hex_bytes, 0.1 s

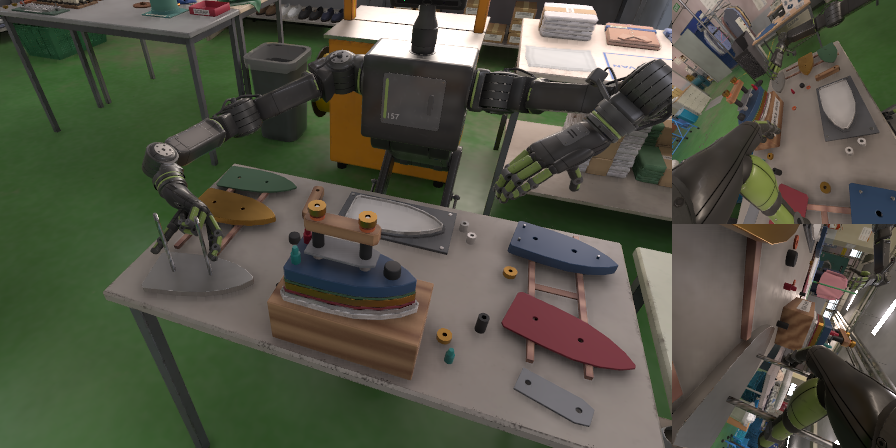R -301 589 623, -12 42 -90, 99 1 -13, 96, tips 15 -12 123, 23 106 124, 6 106 125, -10 40 66, -21 39 60. L 358 445 631, -1 100 5, 100 1 8, 96, tips 15 23 117, 21 -116 118, 4 -117 119, -13 -118 115, -28 -113 96. Base. Camera 667, 0 64 77, 100 0 0

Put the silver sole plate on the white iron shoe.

80080080080080080000080383C80C80179880D8027C0800800800800800800800800800800800800800000800800800800800800800800800800800800800800800800800800
